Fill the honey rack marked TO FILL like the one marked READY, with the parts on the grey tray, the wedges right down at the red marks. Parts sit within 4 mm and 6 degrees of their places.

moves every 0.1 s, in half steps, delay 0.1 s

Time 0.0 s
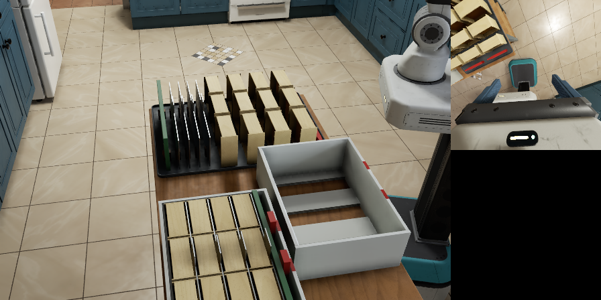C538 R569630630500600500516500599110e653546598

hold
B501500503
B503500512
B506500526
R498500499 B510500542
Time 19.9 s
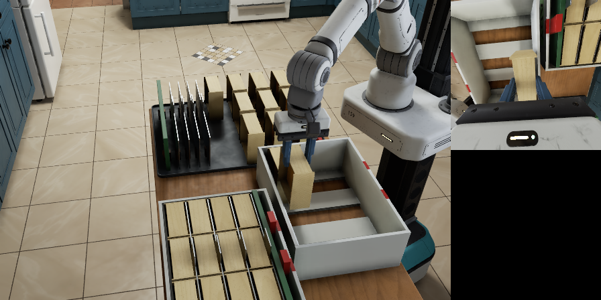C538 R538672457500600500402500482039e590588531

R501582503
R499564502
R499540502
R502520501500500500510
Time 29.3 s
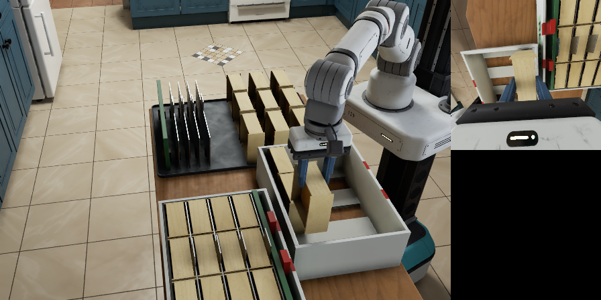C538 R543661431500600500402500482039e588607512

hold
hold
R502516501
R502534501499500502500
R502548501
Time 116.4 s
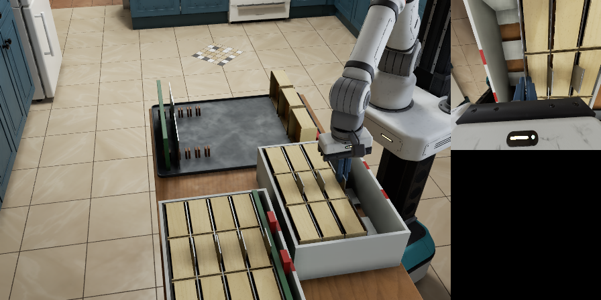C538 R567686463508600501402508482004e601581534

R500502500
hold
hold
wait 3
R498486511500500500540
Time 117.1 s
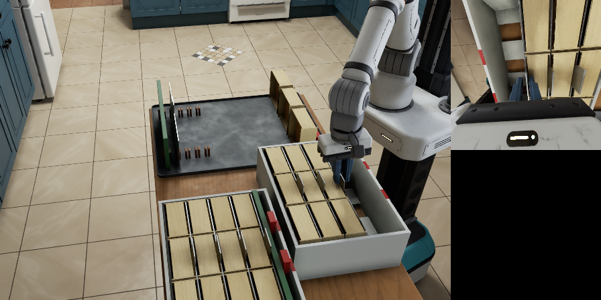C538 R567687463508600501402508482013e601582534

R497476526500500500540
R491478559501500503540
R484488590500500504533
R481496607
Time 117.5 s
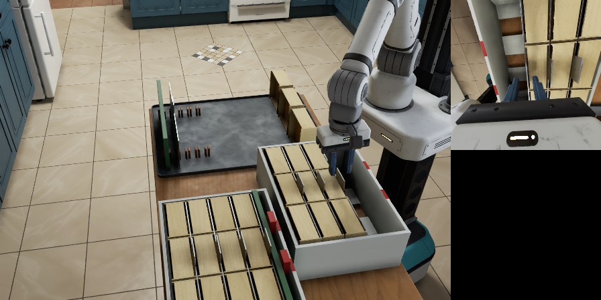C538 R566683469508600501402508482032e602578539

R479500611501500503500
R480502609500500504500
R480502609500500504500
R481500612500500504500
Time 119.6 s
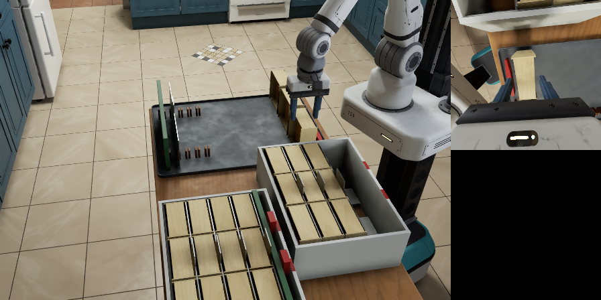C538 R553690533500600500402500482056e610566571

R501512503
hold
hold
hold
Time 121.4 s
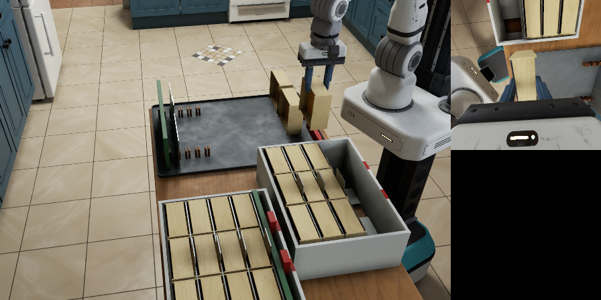C538 R559660521499600501402499482039e623564578

R542500400
R543500402
R534500418
R525502438
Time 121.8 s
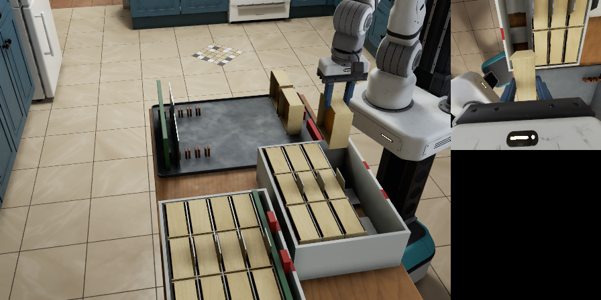C538 R568660500499600501402499482039e619565570

R514500464
R507500483
hold
hold
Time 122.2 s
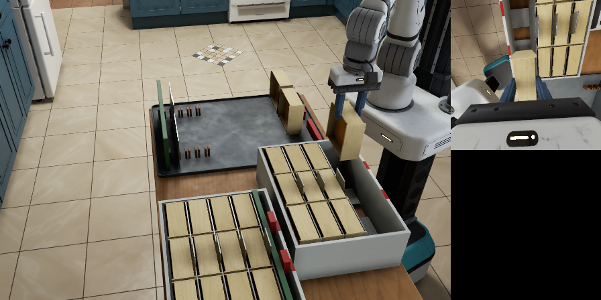C538 R572660491499600500402499482039e618566565

R500500500
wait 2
R498514499
R498532499
R498556499
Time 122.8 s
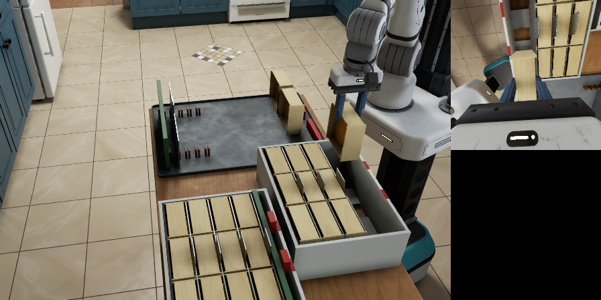C538 R572661491499600500402499482039e617566564

R498574499
R500586500
R499590502
R499580502
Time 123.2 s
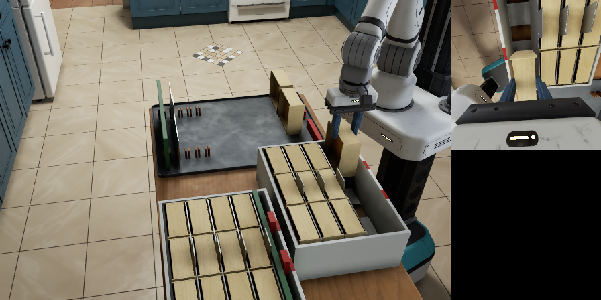C538 R572677491499600500402500482039e613568558

R499564502
R501540503
R501520503499502502510
R502508501499500502506
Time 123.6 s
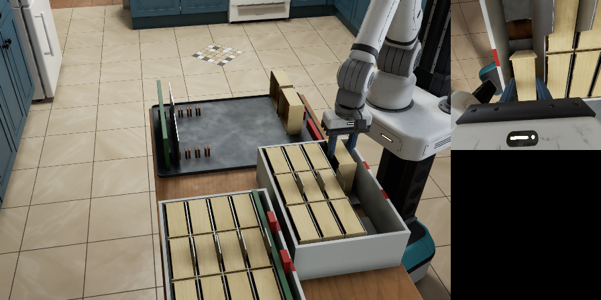C538 R572691491499600500402499482039e609571552

R500502500500500500500
hold
hold
hold
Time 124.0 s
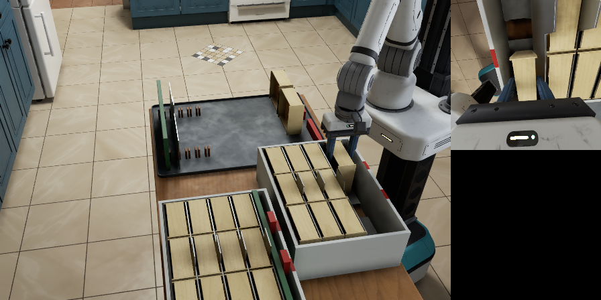C538 R572692491499600500401499483045e609571551

hold
R500500500
R500490500
R500472500
R496460514500500500511
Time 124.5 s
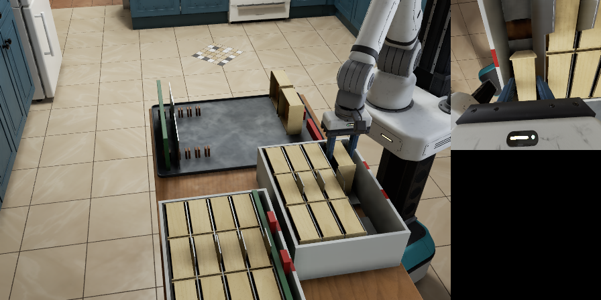C538 R572690491499600500401499483045e609571552

R490460536
R482470563
R473484586
R468496602
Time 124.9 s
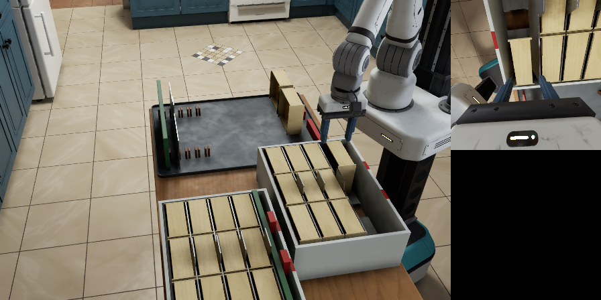C538 R568683501499600500401499483056e612568560

R467500608
R467500608
R467500608
R467502608
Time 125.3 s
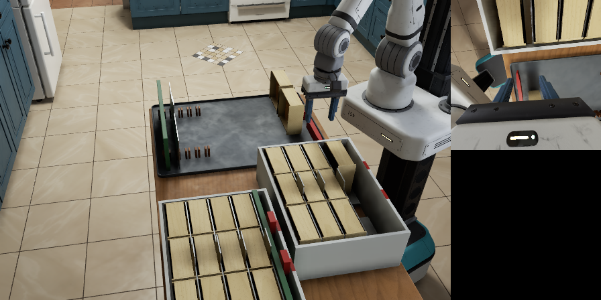C538 R561683524499600499401499483056e615565571

R465502607
R465500607
R465500607503498499500
R470500598
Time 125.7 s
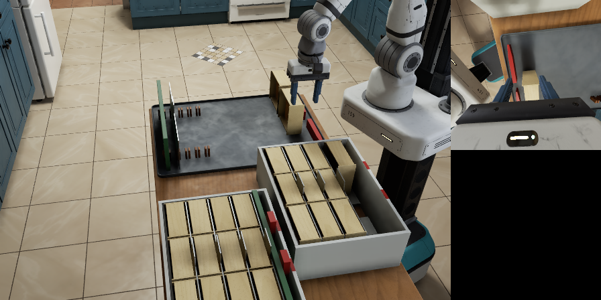C538 R553683547500600499401499483056e618564578

R474500580
R481500556
R489500531
R495500513
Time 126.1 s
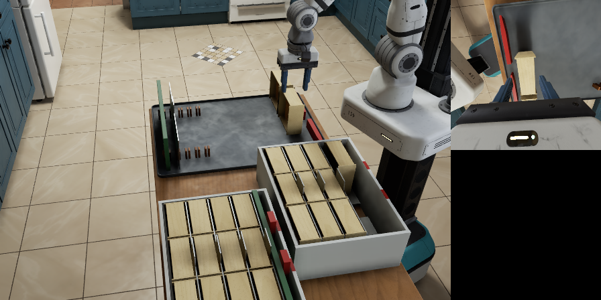C538 R548683562500600499402500482056e618564581

hold
hold
hold
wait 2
R500518500
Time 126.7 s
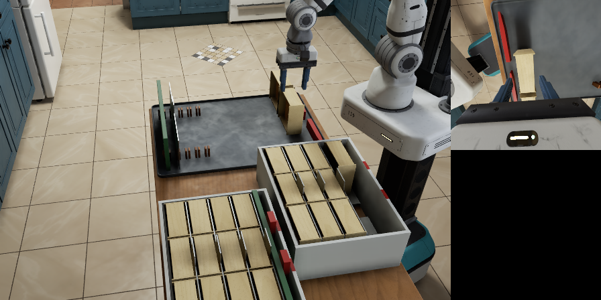C538 R548683563500600500402500482056e617564581

R498536499
R498542499
R498538499500500500477
R500526500
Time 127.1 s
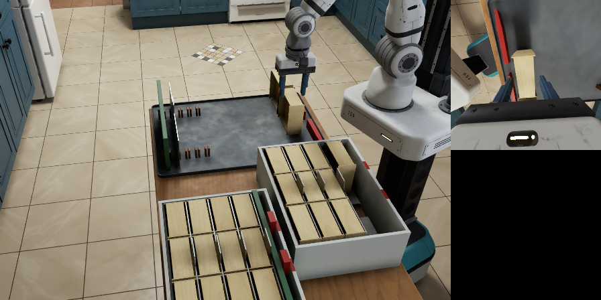C538 R548689563500600500402500482056e612565580

R500514500
hold
hold
hold
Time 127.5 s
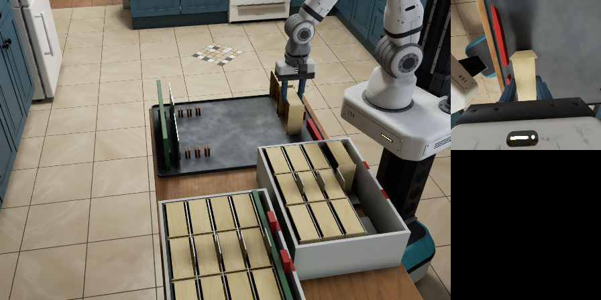C538 R548693563500600500402500482039e609565579

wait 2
R500478500
R500454500
R502424501
R502402501
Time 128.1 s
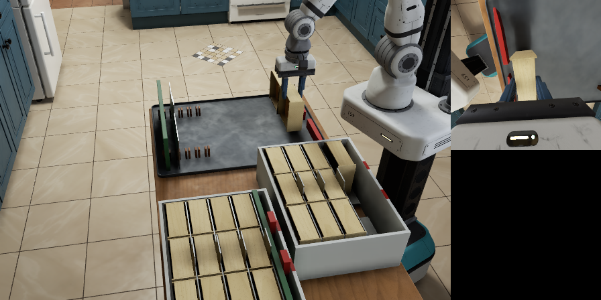C538 R548688563500600500402500482039e613565580

R500396496
R505402484
R511420458
R520440430
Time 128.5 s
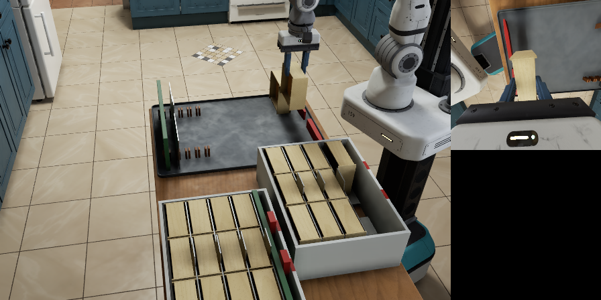C538 R548667562499600500402500482039e627563584

R525464410
R527482398
R528496393
R529502392
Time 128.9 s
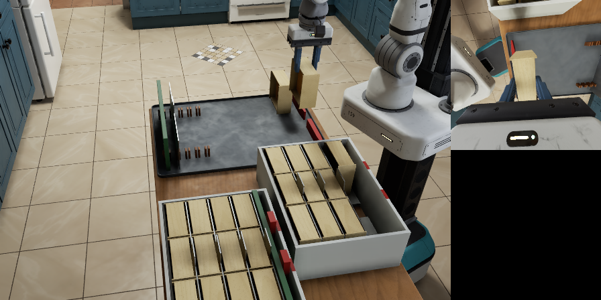C538 R553658544499600501402500482039e630563584

R530504393
R529504392
R529506392
R530508390
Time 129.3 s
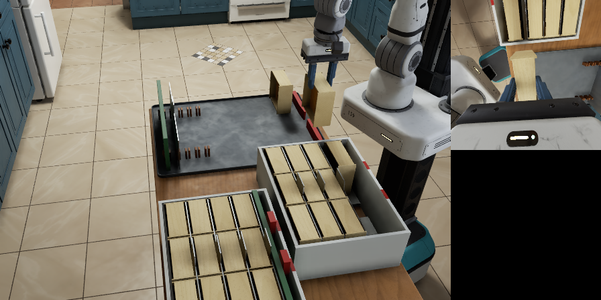C538 R560658521499600501402500482039e624563579

R530506390
R529506392
R529506392498502499500
R529506392
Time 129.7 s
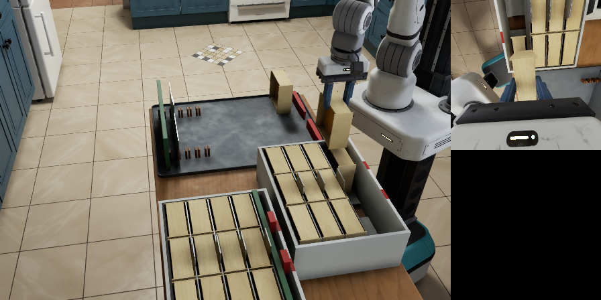C538 R567659497499600501402500482039e618565568

R529506392
R529506394
R525506410
R518504429
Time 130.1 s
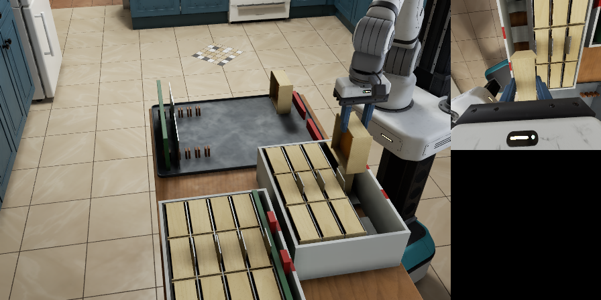C538 R574659474500600501401500483039e613570553

R511502458
R506502482
R502500497
hold
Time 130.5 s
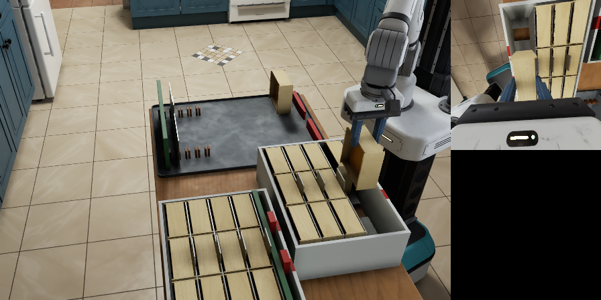C538 R576660464500600501401500483039e612573545

hold
R500500500
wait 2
R500514500
R501532498499498502500
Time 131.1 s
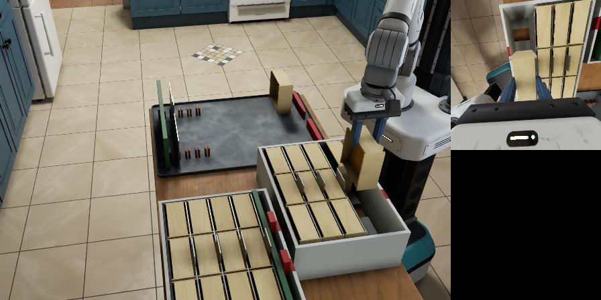C538 R576661464500600500401500483039e612573545

R501556498
R502572501
R501586503
R499590502
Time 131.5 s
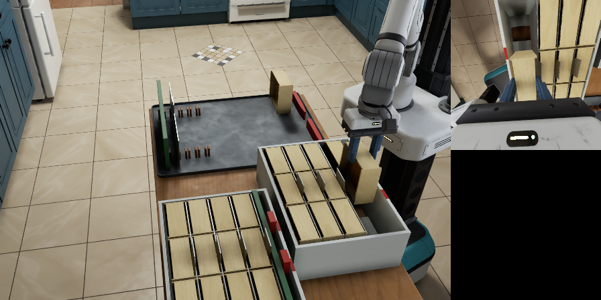C538 R577674464499600500402499482039e611574542

R499582502
R499564502
R499540502
R502520501500500500510
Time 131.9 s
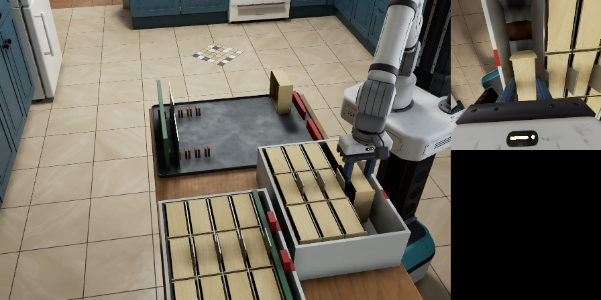C538 R577690464499600500402499482039e608578536

R500508500500500500506
hold
hold
R502500501
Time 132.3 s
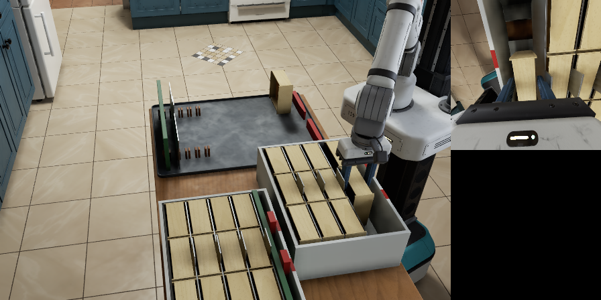C538 R576692464499600500402499482045e607579535

hold
hold
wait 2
R500478500
R499454502
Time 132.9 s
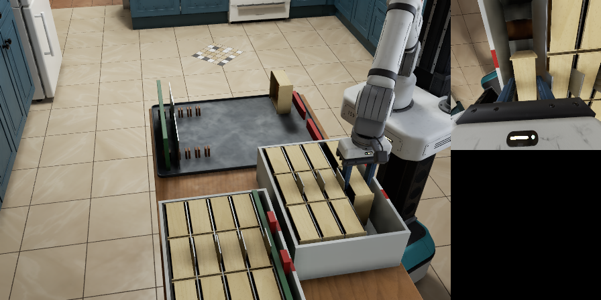C538 R577692464499600500402499482045e607579535

R496434514
R494428531500500500511
R485438561
R478458589
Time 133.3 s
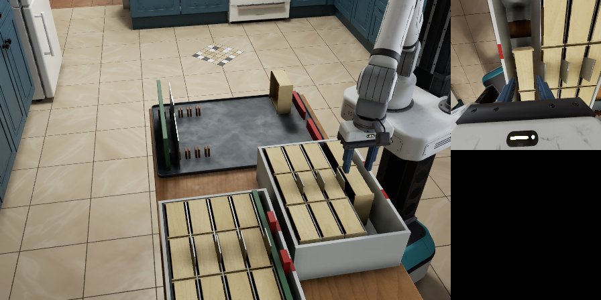C538 R576679467499600500402499482047e610575542

R474480603
R472494607
R472504607
R473508609
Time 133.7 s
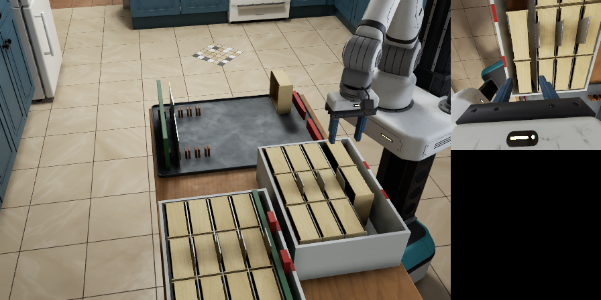C538 R570674488499600499402499482056e613568558

R473510609
R474510608
R472510607
R471510608
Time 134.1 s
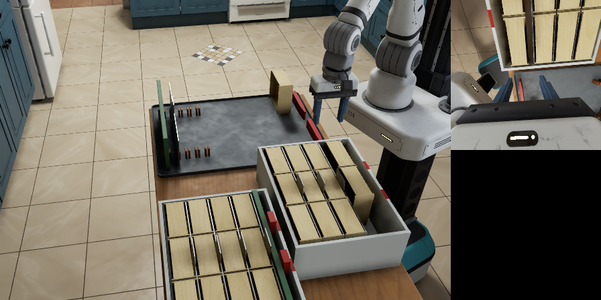C538 R564676512499600499402499482056e617565570

R471510608
R473510609
R471510608
R471510608
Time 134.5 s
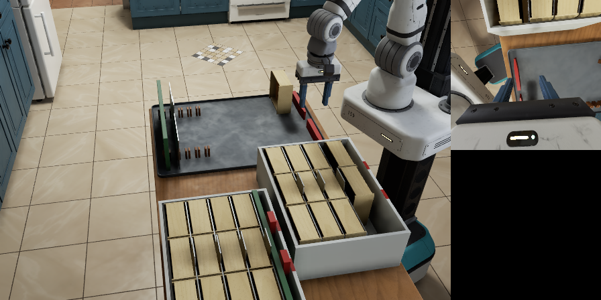C538 R558678535500600499402499482056e621564578

R471510608
R471510608
R471510608503500499500
R471510608
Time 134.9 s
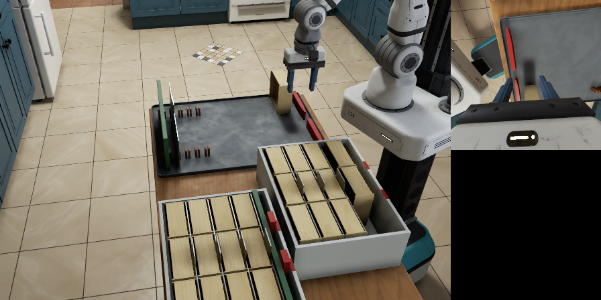C538 R552680559500600499402499482056e622563582

R470510610
R470508607
R474508592
R479506571
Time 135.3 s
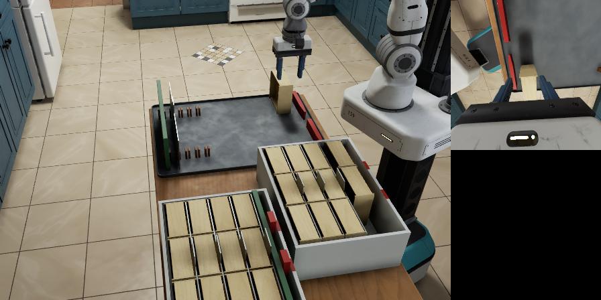C538 R545682582500600499402500482056e618564584

R488504544
R492502521
R496500507
hold
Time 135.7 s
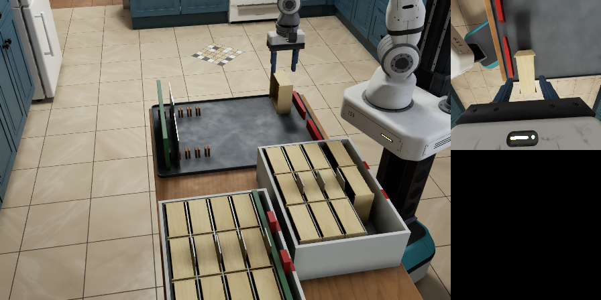C538 R543683592500600499402500482056e614564586

hold
R500500500
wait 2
R500518500
R498534499
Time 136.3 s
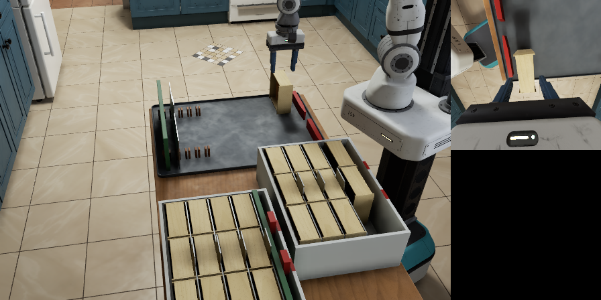C538 R542683593500600500402500482056e614564586

R497542501
R497538501500500500477
R500526500
R500514500
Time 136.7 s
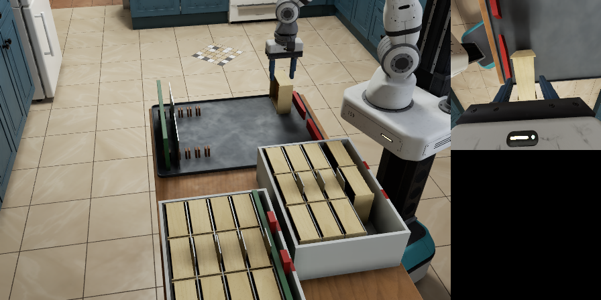C538 R542691593500600500402500482056e607566587

hold
hold
hold
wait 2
R500480500
